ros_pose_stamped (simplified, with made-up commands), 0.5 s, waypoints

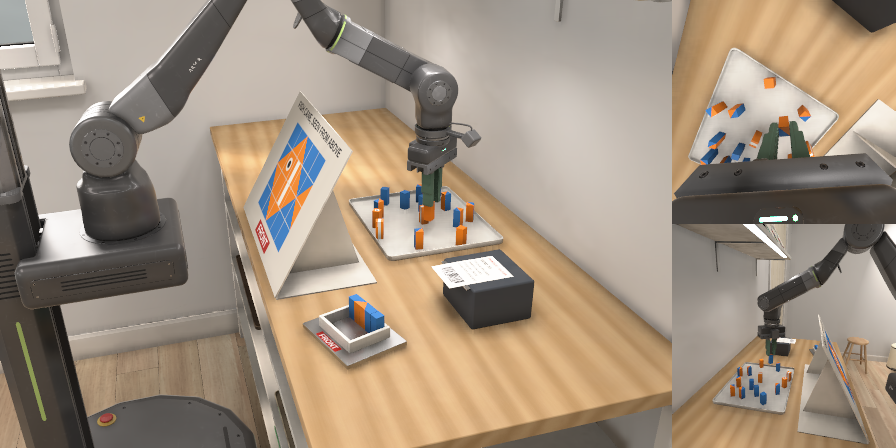R 662 -132 102, 1 2 -100, -81 -59 -2, 15. Base. Camera 163 -1298 650, 23 87 -43, 96 -27 -3
pose: {position: {x: 0.6620, y: -0.1317, z: 0.1021}, orientation: {x: -0.892, y: 0.452, z: -0.001, w: 0.013}}
gripper: {position: 0.0153}
base: {forward: 0.0000, left: 0.0000, turn_left: 0.000}

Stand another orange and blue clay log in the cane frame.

pose: {position: {x: 0.5320, y: -0.2860, z: 0.1049}, orientation: {x: -0.829, y: 0.556, z: -0.032, w: 0.052}}
gripper: {position: 0.0125}
base: {forward: -0.0001, left: 0.0000, turn_left: 0.000}
